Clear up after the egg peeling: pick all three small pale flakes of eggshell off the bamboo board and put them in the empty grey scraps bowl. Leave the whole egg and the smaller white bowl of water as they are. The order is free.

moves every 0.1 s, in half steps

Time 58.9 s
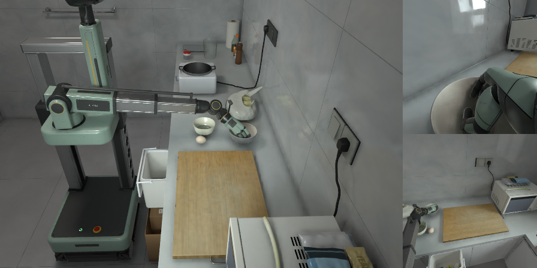C536 R563742580559580512541484410012t518528607i518565608m507543573r490540565e494705594

R498470498501500496500m500500501
R496444497502500492500
R493412496503500486500
R489390496502500480500
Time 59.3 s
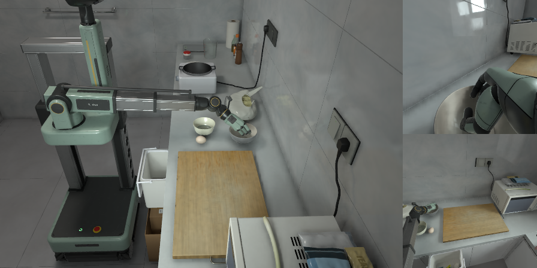C536 R563734580562577513540483410012t518528607i518565608m507543574r490540566e493701594

R481376494503500476500
R469372493504500472500
R451378490504500472500
R437388487506500473500
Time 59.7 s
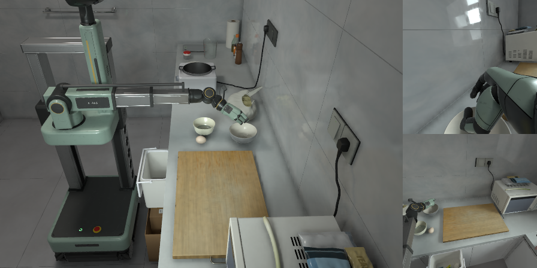C536 R558715579572568514538479410012t518528607i518565608m507543574r490540566e485689593

R428408483505500477500
R428428483504500480500
R438452485
R453468488502502492500
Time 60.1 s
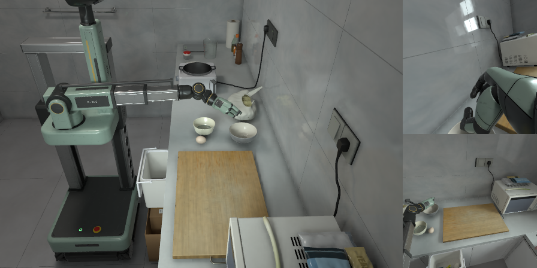C536 R548703577579560516536477409012t518528607i518565608m507543574r490540566e472683590

R471482492
hold
hold
hold
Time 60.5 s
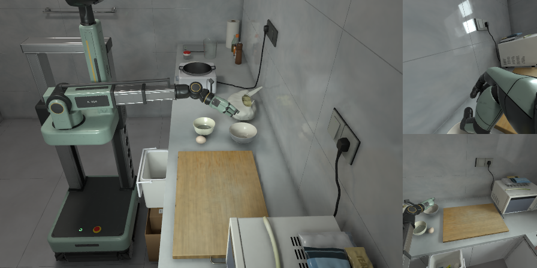C536 R546702576579559515535477409012t518528607i518565608m507543574r490540566e469682590

hold
hold
hold
hold
